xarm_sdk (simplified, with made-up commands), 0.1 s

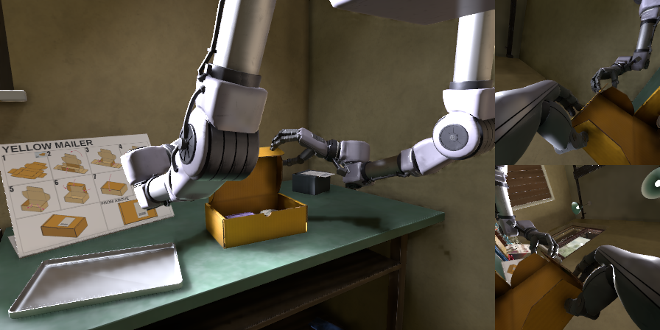R 473 -99 976, 69 60 -41, 5 52 85, 41, tips 15 18 124, 23 75 125, 5 74 125, -13 74 121, -34 75 109. L 495 103 976, 50 -70 -50, 8 62 -78, 39, tips 13 -22 123, 23 -77 125, 5 -76 125, -13 -73 122, -34 -74 110. Base. Camera -285 472 1109, 84 -51 -17, -52 -85 -3
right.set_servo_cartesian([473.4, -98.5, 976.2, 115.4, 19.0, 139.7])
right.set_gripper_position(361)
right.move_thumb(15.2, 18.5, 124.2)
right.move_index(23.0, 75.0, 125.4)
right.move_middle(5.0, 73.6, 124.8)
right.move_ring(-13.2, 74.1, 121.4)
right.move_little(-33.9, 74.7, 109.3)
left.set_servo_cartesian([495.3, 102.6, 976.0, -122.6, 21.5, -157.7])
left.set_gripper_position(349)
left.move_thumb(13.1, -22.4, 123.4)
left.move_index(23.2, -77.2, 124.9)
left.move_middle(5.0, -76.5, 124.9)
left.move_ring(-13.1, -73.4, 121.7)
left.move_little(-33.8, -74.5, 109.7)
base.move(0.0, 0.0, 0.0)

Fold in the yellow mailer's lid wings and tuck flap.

right.set_servo_cartesian([472.7, -97.7, 975.2, 115.3, 19.0, 139.7])
right.set_gripper_position(321)
right.move_thumb(15.2, 22.5, 124.2)
right.move_index(23.1, 74.0, 125.3)
right.move_middle(5.0, 74.6, 125.8)
right.move_ring(-13.2, 75.1, 121.4)
right.move_little(-33.9, 74.9, 109.3)
left.set_servo_cartesian([493.2, 98.6, 975.5, -115.9, 19.0, -153.9])
left.set_gripper_position(297)
left.move_thumb(15.1, -26.8, 123.6)
left.move_index(23.3, -74.8, 124.9)
left.move_middle(5.0, -75.9, 124.9)
left.move_ring(-13.4, -72.9, 121.7)
left.move_little(-33.9, -72.8, 109.7)
base.move(0.2, 0.0, 0.0)
